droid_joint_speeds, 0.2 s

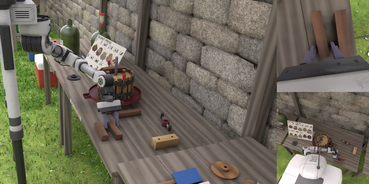R joints -62 67 115 127 116 61 19, 561 -157 26, 1 -43 -90, -100 -2 0, 50. Torso joints 669. Base. Camera 61 -1405 794, 42 82 -40, 90 -42 7

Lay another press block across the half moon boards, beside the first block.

[0.00, 0.00, 0.00, 0.00, 0.00, 0.00, 0.00, 0.91, 0.000, 0.000, 0.000, 0.00]
